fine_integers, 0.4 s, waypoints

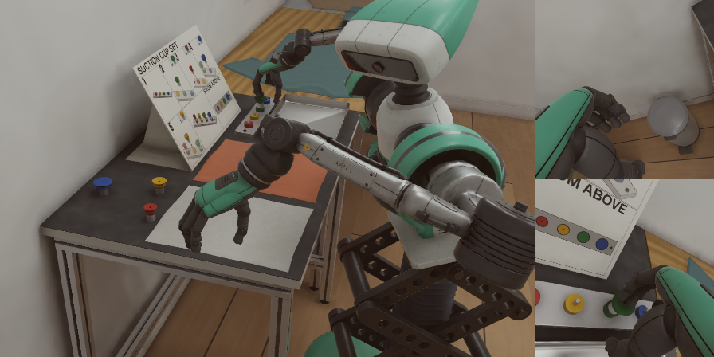R 312 -634 71, 1 -2 -100, 71 -70 2, 48, tips 15 15 124, 24 78 125, 6 78 125, -10 40 66, -22 39 60. L 478 278 192, 0 -1 -100, -100 1 0, 52, tips 15 -14 124, 21 -80 126, 4 -81 125, -12 -81 122, -27 -83 109. Base. Camera 489 1087 772, -9 -86 -50, -100 8 4
31227,-63442,7132,28792,12037,7,4757,1479,1539,12439,2403,7787,12482,650,7804,12470,-995,3988,6617,-2162,3861,5973,47824,27756,19228,22050,-22255,63,5192,1542,-1366,12442,2093,-8045,12566,410,-8073,12539,-1243,-8110,12162,-2746,-8273,10948,0,0,0

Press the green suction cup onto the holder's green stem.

31125,-63444,5706,28982,12098,-142,4901,1486,1549,12440,2335,7936,12567,640,7950,12629,-999,3978,6618,-2140,3859,5974,47935,27581,19233,22054,-22259,29,5236,1541,-1355,12441,2097,-8079,12562,407,-8079,12534,-1246,-8118,12160,-2750,-8338,10953,13,16,1
